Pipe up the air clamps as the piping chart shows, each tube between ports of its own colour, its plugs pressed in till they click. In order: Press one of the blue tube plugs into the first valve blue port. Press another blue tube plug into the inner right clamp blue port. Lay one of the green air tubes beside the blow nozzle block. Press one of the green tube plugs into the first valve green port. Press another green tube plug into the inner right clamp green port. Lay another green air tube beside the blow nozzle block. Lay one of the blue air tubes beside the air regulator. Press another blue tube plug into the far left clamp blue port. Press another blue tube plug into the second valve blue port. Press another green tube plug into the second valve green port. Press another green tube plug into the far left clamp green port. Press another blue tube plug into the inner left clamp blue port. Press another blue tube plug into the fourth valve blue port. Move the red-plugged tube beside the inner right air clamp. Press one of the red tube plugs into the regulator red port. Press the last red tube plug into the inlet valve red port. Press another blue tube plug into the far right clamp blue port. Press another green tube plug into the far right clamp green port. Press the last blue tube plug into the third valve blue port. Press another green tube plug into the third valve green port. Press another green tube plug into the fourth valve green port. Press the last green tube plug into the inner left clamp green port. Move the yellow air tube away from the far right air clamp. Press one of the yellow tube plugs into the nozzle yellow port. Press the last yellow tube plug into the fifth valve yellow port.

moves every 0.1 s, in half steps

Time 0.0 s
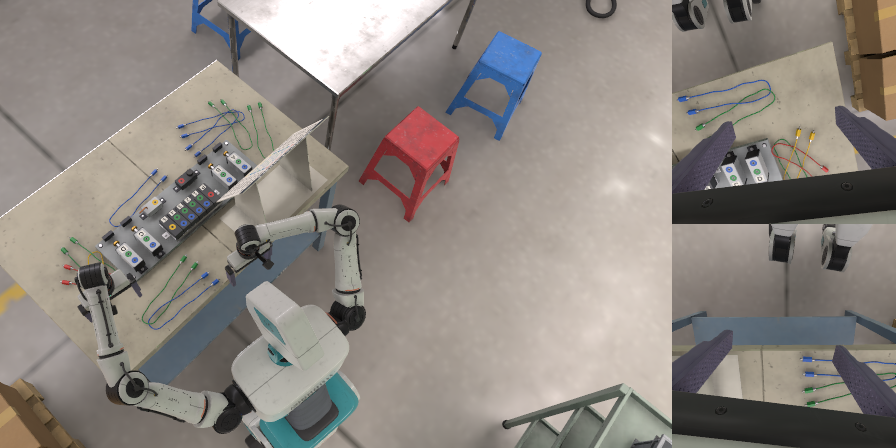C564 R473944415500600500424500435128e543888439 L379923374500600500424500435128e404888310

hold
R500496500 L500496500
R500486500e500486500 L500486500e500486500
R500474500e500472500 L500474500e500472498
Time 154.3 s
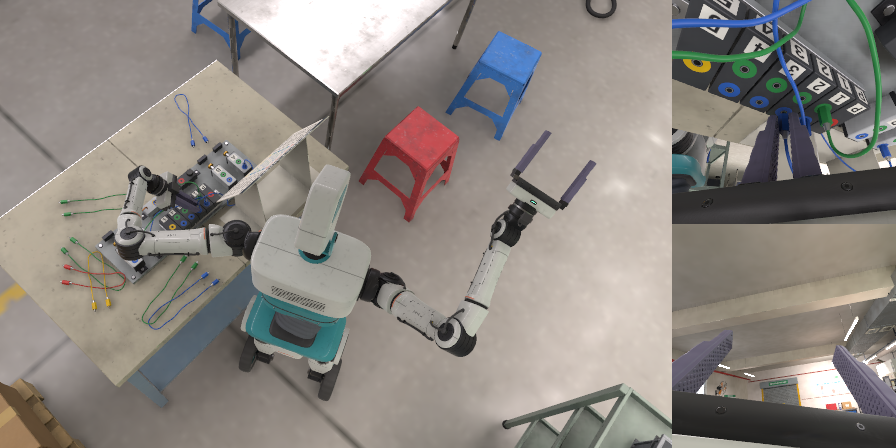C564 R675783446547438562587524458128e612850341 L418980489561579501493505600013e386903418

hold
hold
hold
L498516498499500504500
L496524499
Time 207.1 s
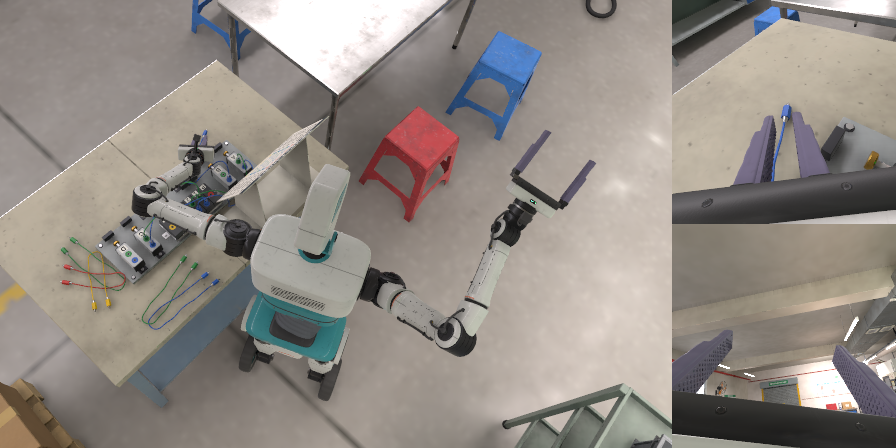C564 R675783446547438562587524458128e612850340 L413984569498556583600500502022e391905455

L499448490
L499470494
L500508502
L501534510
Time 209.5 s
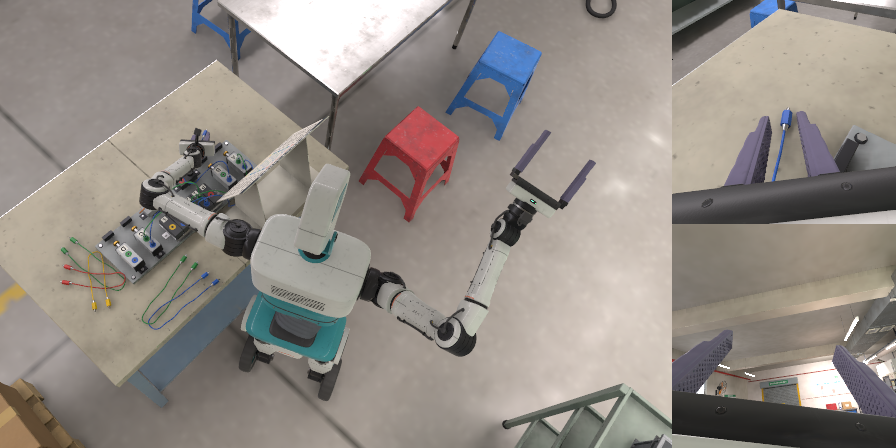C564 R675783446547438563587523458128e612850340 L413991579499560580600500501033e396908463

L499532538494500501500
L500526532496500500500
L500522520
L499520506
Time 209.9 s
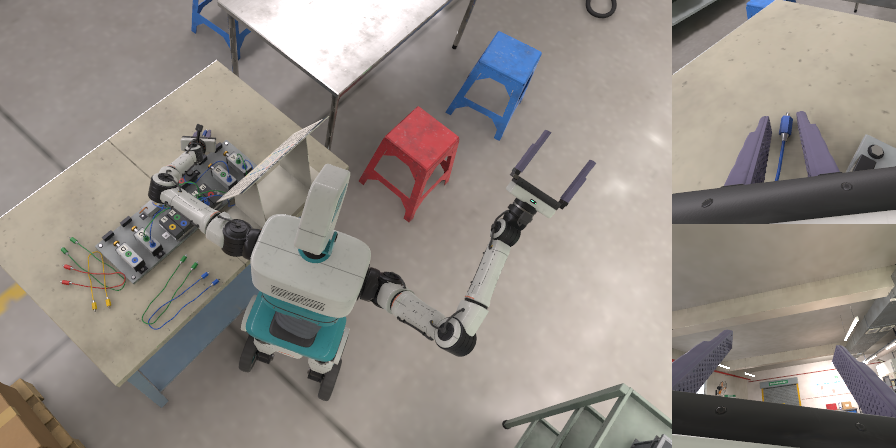C564 R675783446547438562587524458128e612850340 L413997584499561579600500501033e401912470

L498514500
hold
L502506500498500500500
hold
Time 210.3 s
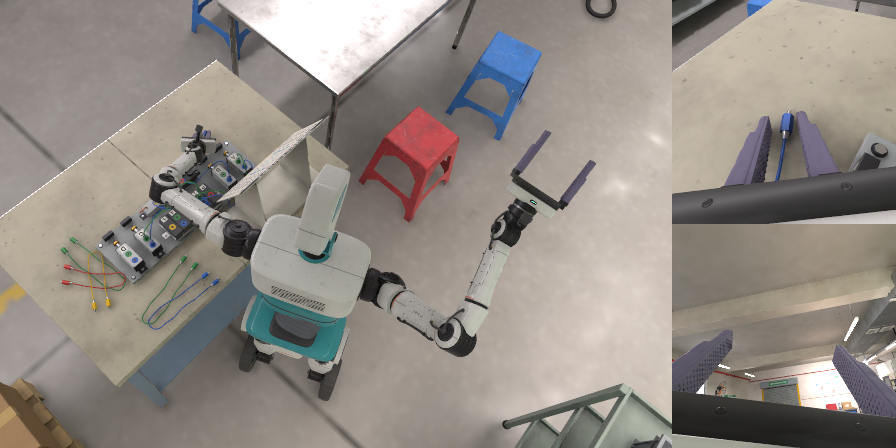C564 R675783446547438562587524458128e612850340 L412997584499561579600500501033e401913471

hold
L502506500500500500467
hold
hold
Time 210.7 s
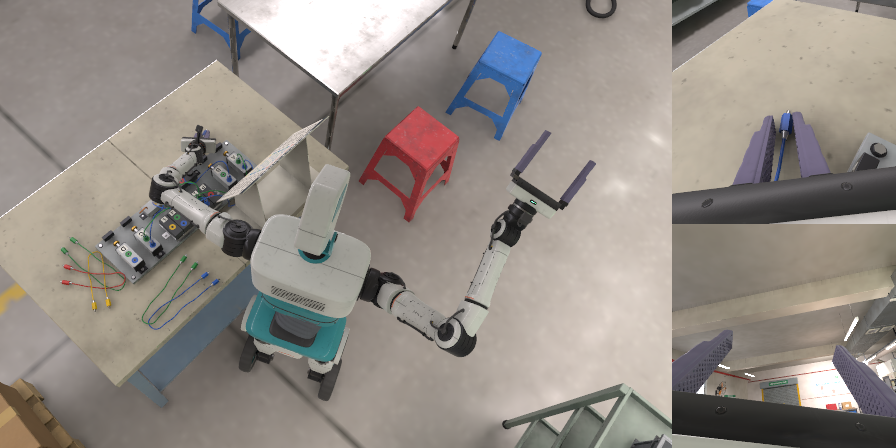C564 R675783446547438562587524458128e612850340 L413997584499561579600500501015e401913471

hold
hold
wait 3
L498500500
L498478502498498500500
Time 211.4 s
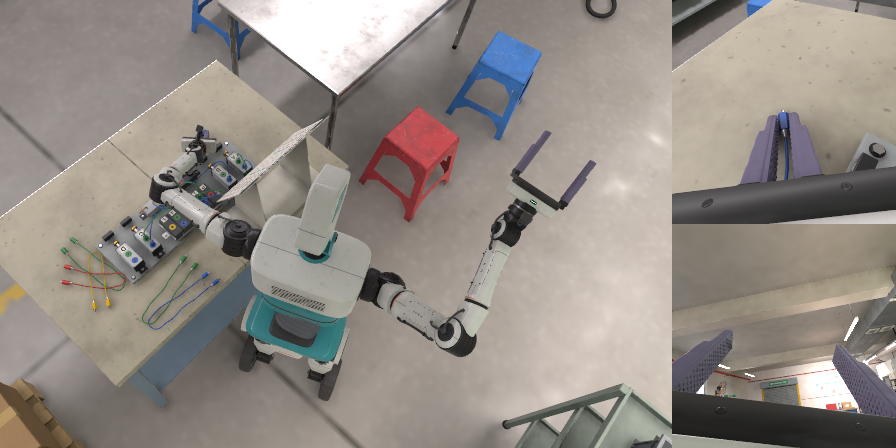C564 R675783446547438562587524458128e612850340 L413997584499561579600500501014e401913471

L494450499498492498500
L480436484491474491500
L460436469484456484500
L444440452480456482500
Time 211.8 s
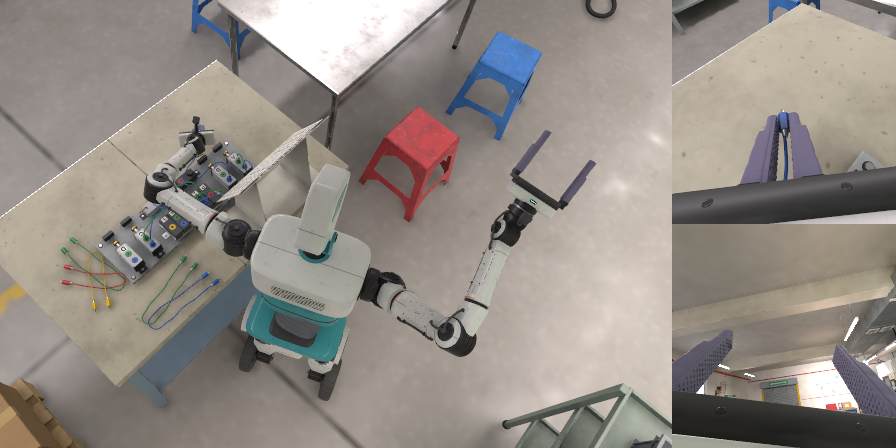C564 R675783446547438562587524458128e612850341 L408985581489567574598494520014e398906467

L430442442480464484500
L422442435482470484500
L417440434482474482500
L419442429482476482500
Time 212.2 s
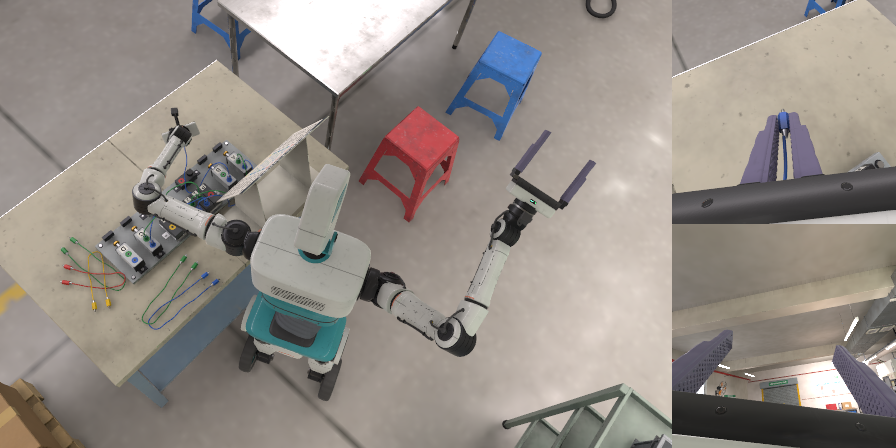C564 R675783446547438562587524458128e612850341 L392972567482578560589487544014e392902455

L422444425483478480500
L427448418483478478500
L434454409481478476500e488508451
L448462402481480474500e490514453
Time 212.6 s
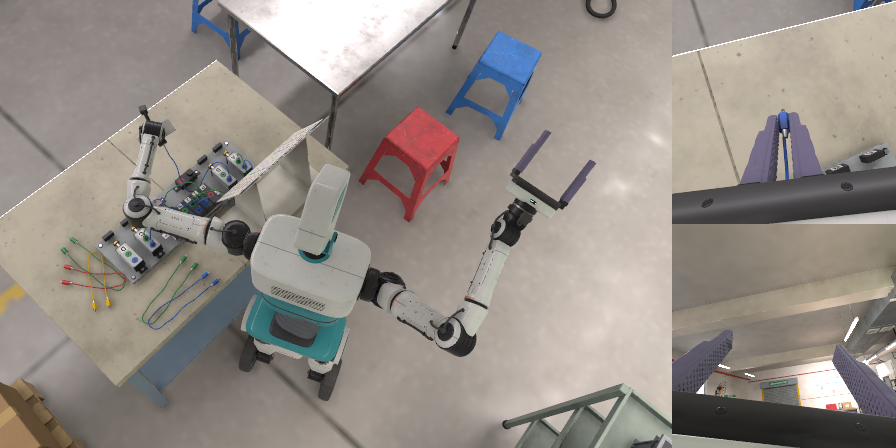C564 R675783446547438562587524458128e612850341 L377961549487588546578480560014e388903443

L461468396482480472500e492518449
L478480388482480470500
L494492382480480470500
L508498382480478470500
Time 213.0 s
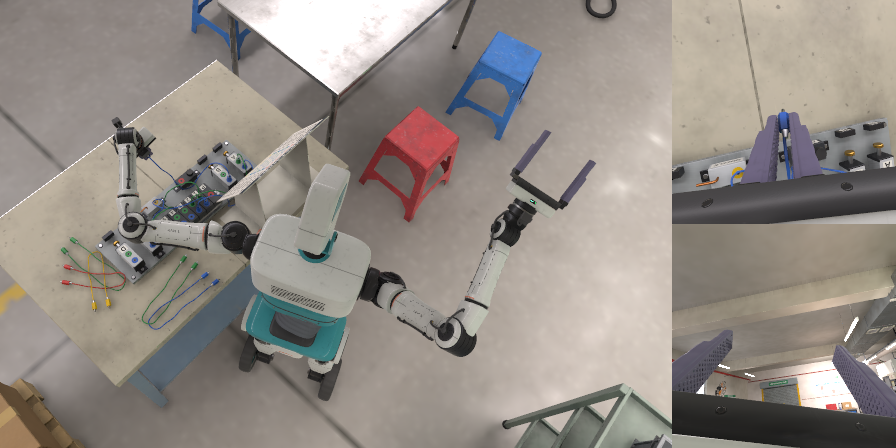C564 R675783446547438562587523458128e612850340 L372956525502594533563473573014e386907430

L520502385480478470500
L535506389480478470500
L547508393478478470500e507518439
L560512402478478468500e509518442
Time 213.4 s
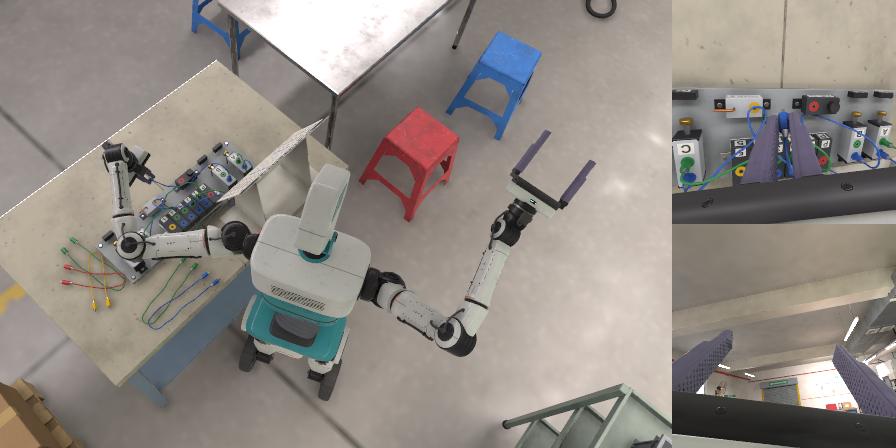C564 R675783446547438562587524458128e612850340 L379956501519596522544472585014e387910416

L572514411478476468500e511516444
L581516418476476469500e514514446
L584520425476474467500e514516454
L579526436471472463500e513508460
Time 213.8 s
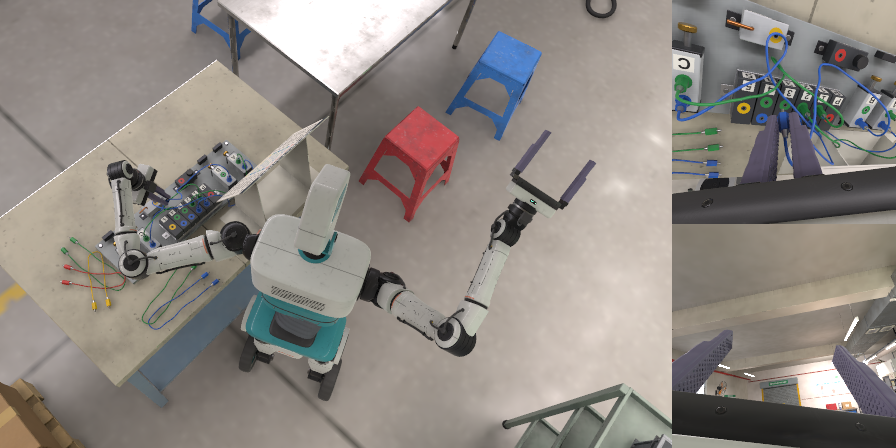C564 R675783446547438562587524458128e612850341 L396960482539591512521478595014e390914404

L568532447469468461500e508488469
L540544467470468465500e501484490
L514552486472472471500e497494506
L504552498484482484500e496506515
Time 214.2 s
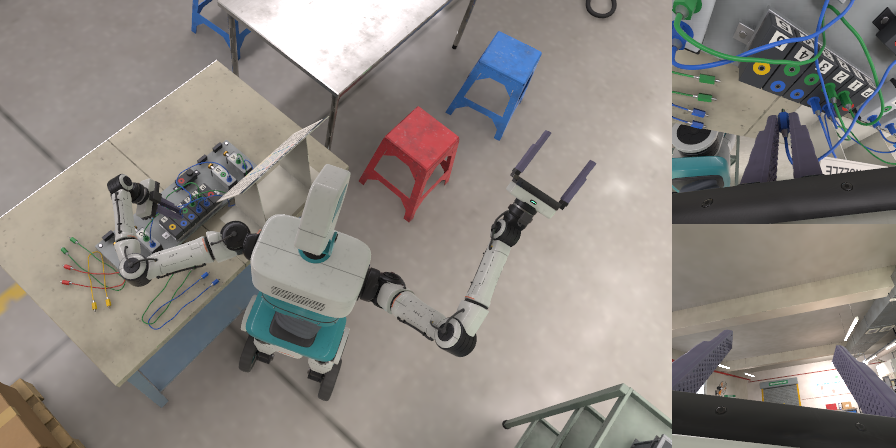C564 R675783446547438562587524458128e612850340 L406969475560580504496498600014e390912401

L500544500
L498524500
L498508500
hold
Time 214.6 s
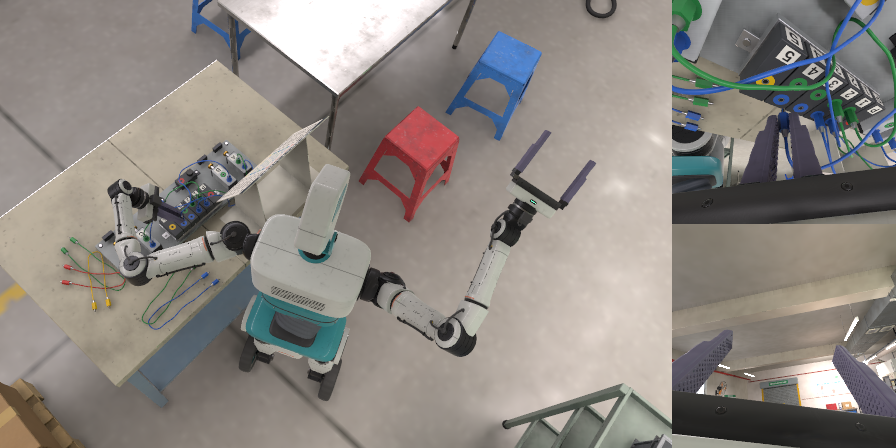C564 R675783446547438562587524458128e612850341 L406975475561579504493500600014e390913401

hold
L500512498
L501522496
L500522498
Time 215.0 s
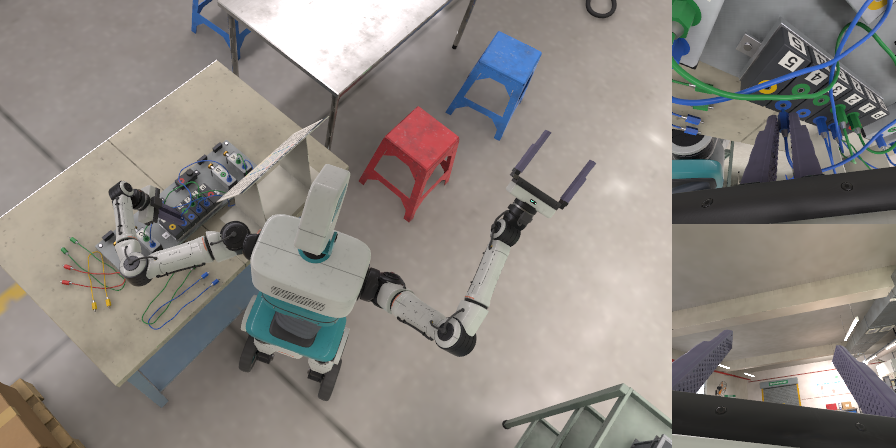C564 R675783446547438562587524458128e612850341 L406978474561579504493500600014e390914401

L500516500
L500514502
L500514500498500502500
L500512498
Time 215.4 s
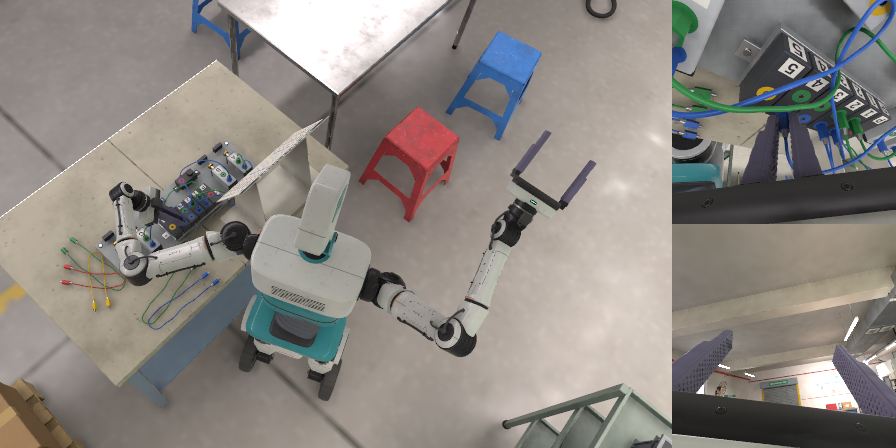C564 R675783446547438562587524458128e612850341 L406980475561579504493500600014e390914402

hold
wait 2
L498516498499500504500
L498522498
L498526498499500506500
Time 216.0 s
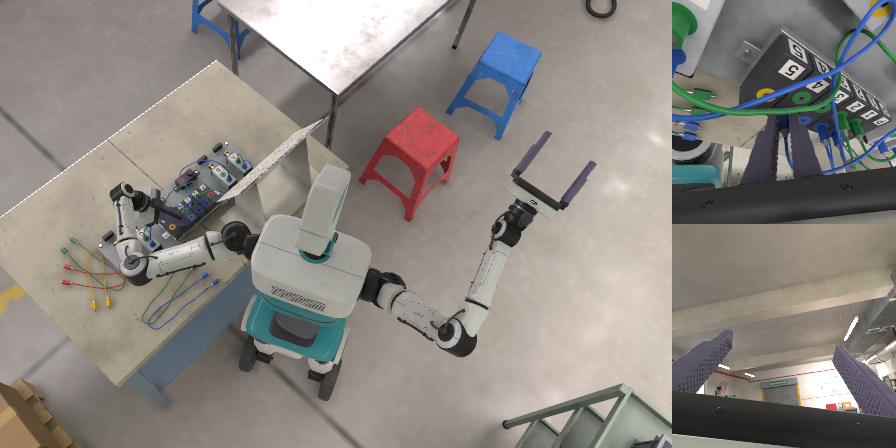C564 R675783446547438562587524458128e612850340 L406981475561579505493500600014e390914402

L496530499
L496530499499500506500
L494534499
L494534499497500508500
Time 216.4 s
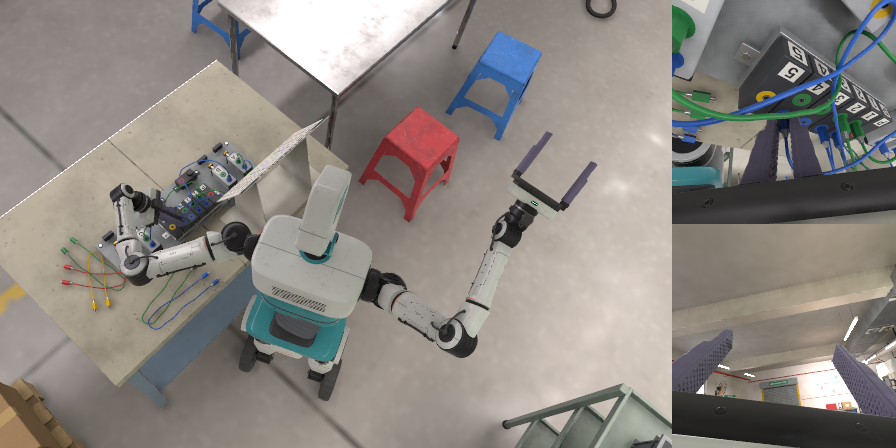C564 R676783445547438562587524458128e612850340 L406981475561579505493499600014e390915402

hold
hold
L496532499
L498522498497498506500
L500510498498498502500
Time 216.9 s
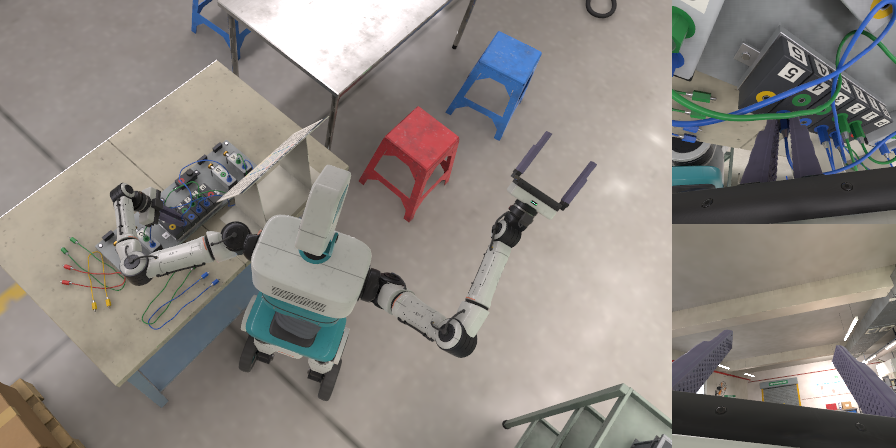C564 R675783446547438562587524458128e612850340 L406981475561579504493499600014e390914403

L500502498498498500500
L502498498498500498500
L502496500
hold
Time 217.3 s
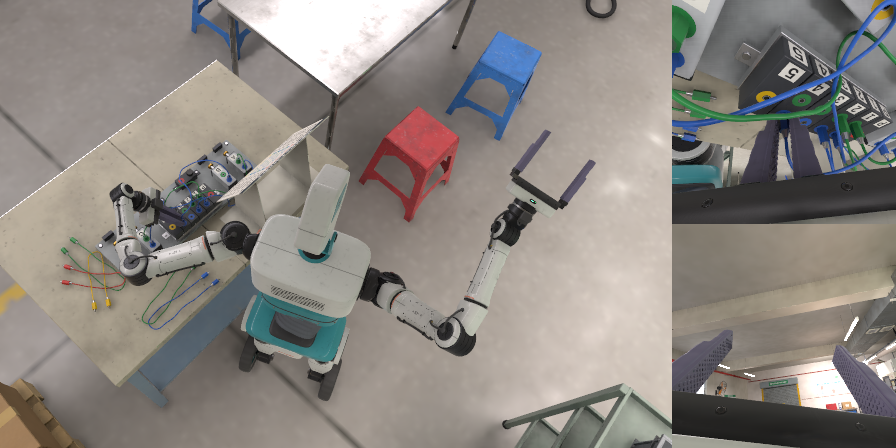C564 R675782446547438562587523458128e612850341 L406981475561579504493500600014e390914402

hold
hold
L500500500500500500500
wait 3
L500500500500500500510
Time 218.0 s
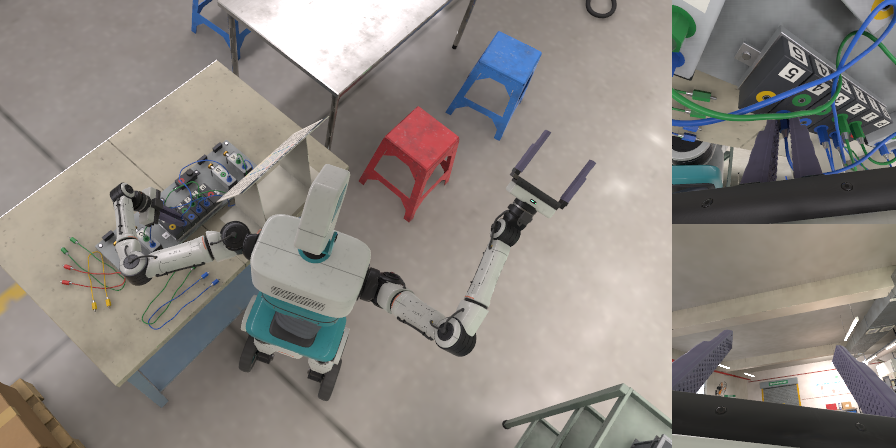C564 R675783446547438562587523458128e612850341 L406981475561579504493500600014e390914402

L500500500500500500508
hold
hold
L500500500
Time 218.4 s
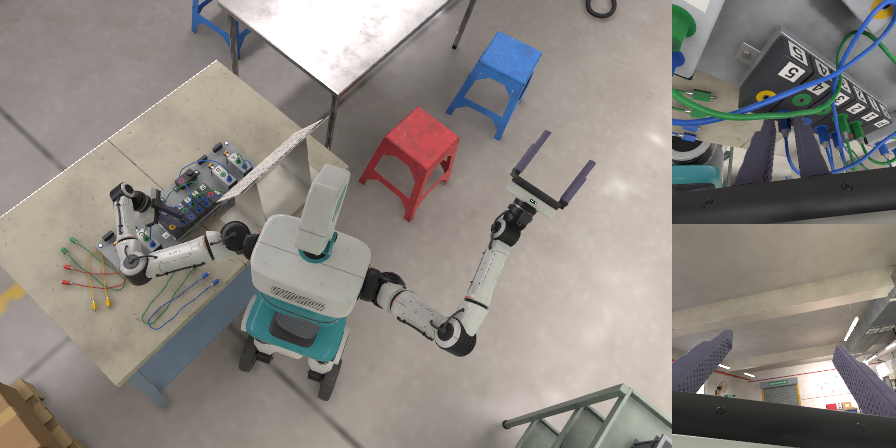C564 R675783446547438562587524458128e612850341 L406981475561579504493500600022e390914402

hold
L496490499
L482464498500500498500
L466436498498496500500
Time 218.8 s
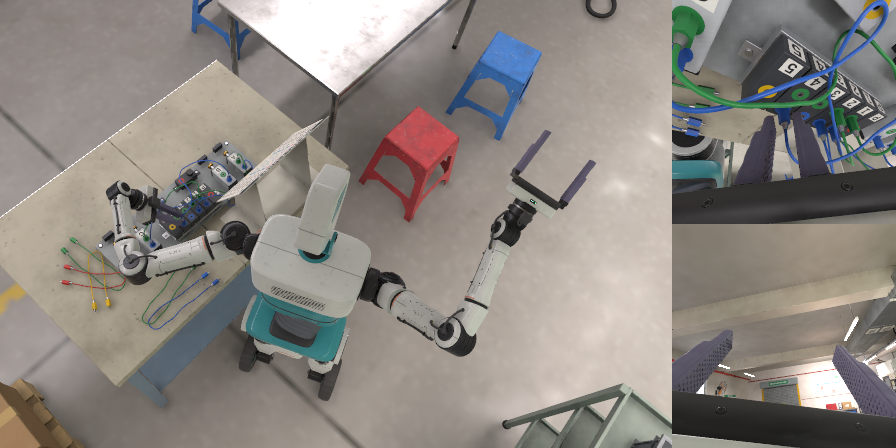C564 R675783446547438562587524458128e612850341 L403975474561579505492500600022e390913402

L454418502495486509500
L445412513494474515500
L439422532492462519500
L432436553490456519500
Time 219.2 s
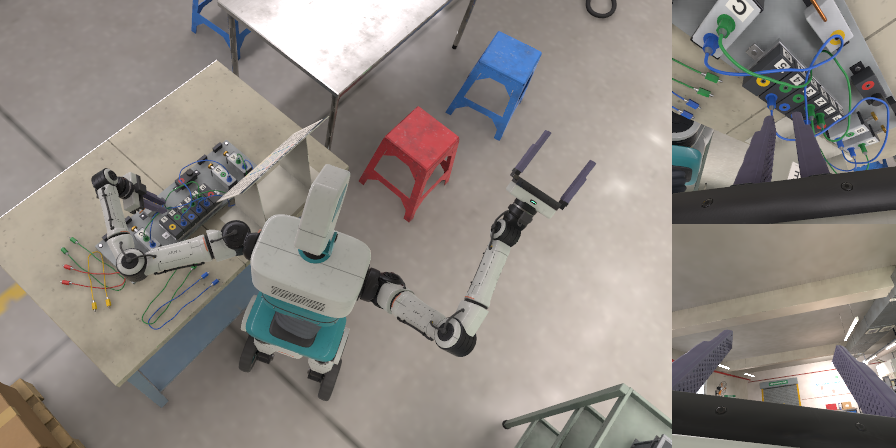C564 R675783446547438562587524458128e612850341 L391958479550586513470503595022e389906402

L424446568492456517500e487478544
L420454574496458513500
L420458574497458510500
L426464568499456510500
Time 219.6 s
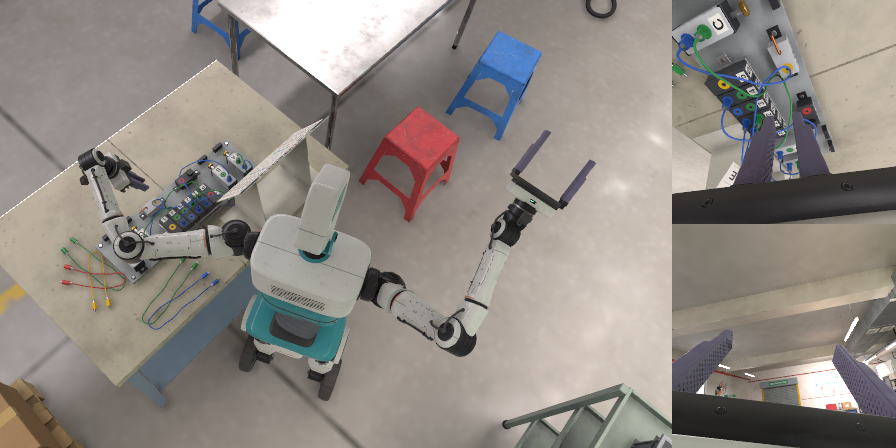C564 R675783446547438562587523458128e612850340 L374947495536590523441503581022e387901414

L438470556501456510500
L453476542503454510500
L469488528505452507500
L482498516507458505500
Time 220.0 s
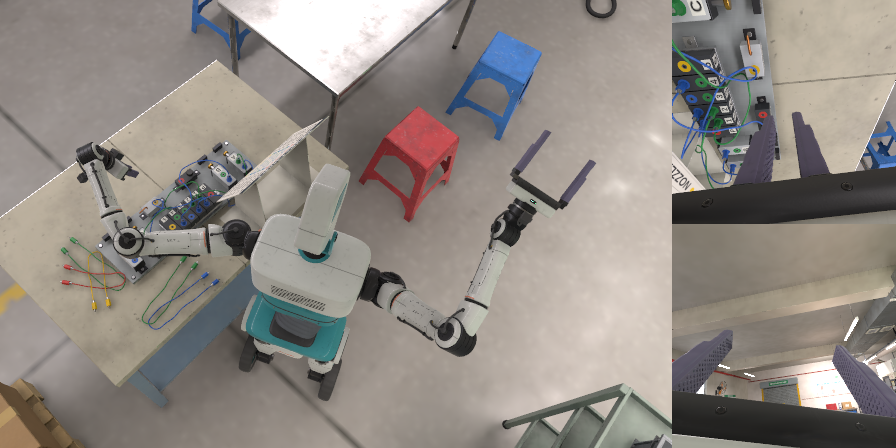C564 R675783446547438562587524458128e612850340 L365943503520591535417497556022e386899416

L491500505504476503500
hold
hold
hold
B500500506
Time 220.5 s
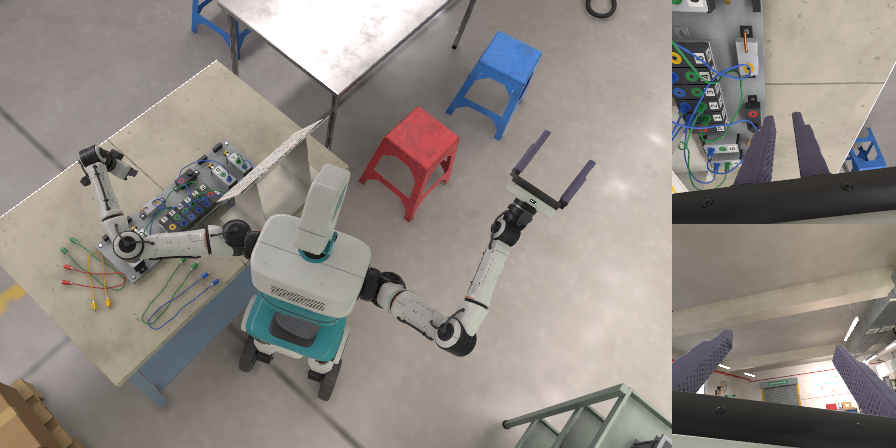C564 R675783446547438562587524458128e612850340 L364943503517591537414496550022e387899413

B500500518
B500500532
R498500502 L498502498 B500500545
R498500502 B500500557
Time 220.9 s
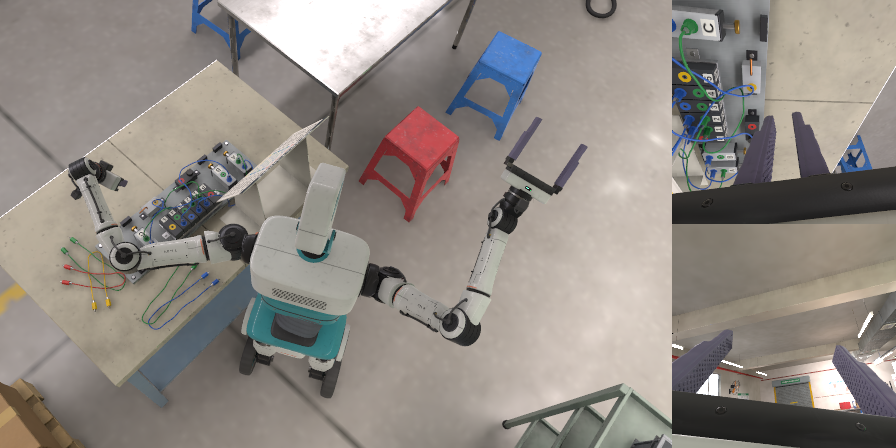C564 R670783460541438566591524466128e616850349 L355943489514591539410496543022e386899402

R498500502 L500500498 B500500565
L500500498 B500500570
B500500572
B500500570
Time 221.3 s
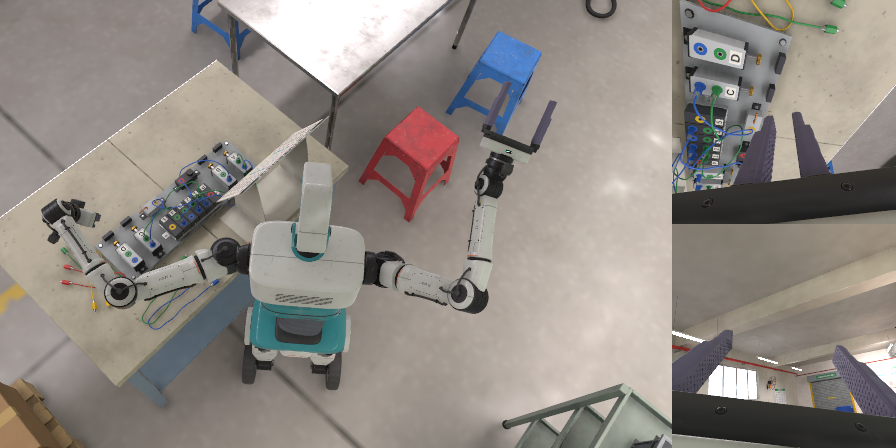C564 R652783491527438574596524485128e623849371 L339943453505591541403496523022e387899374

L500500500 B500500565
R500500500 B500500558
B500500548
L500500502 B500500535
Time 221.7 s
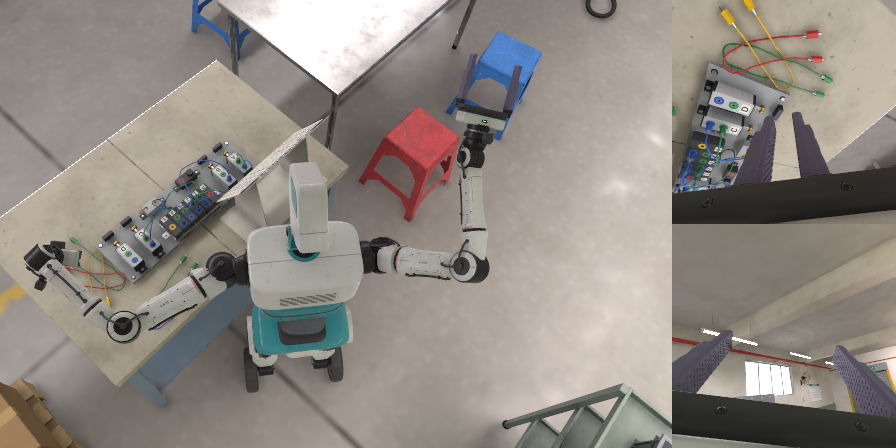C564 R633783514513438577597524503128e626849391 L331943420498591541400496505022e393899351

R502500498 B500500521
L500500504
R504500498 L500500504
R502500500
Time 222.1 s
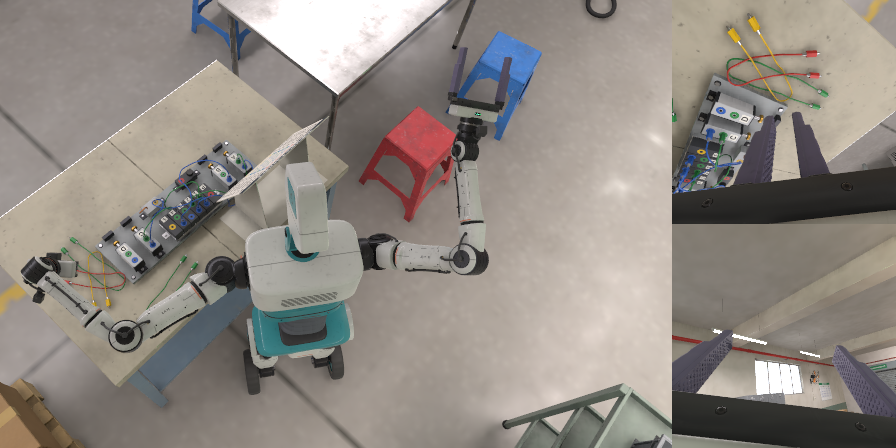C564 R629782517510438577597524506128e626850394 L331943414497591541400496501022e394899347

hold
hold
L510496503488506499500
L525496507476512501500
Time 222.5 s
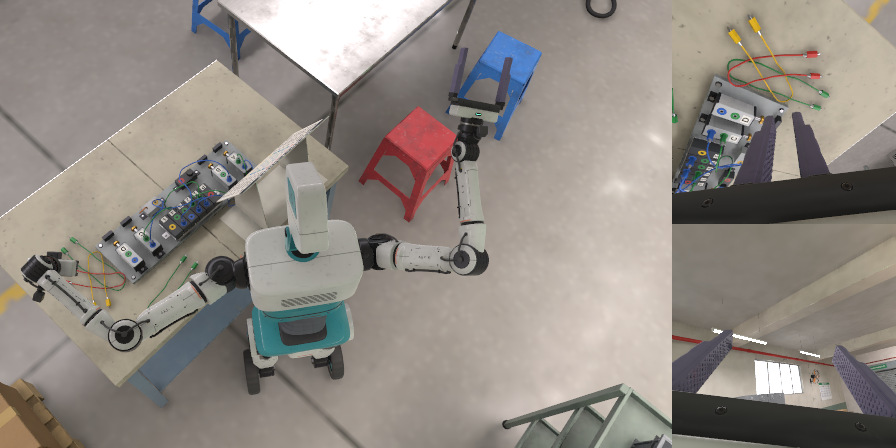C564 R629782517510438577597523506128e626850394 L331943414498592538400496503022e394898348

L546516513468516504500
L562542515466520504500
L572562511466522504500
L575572507468524504500
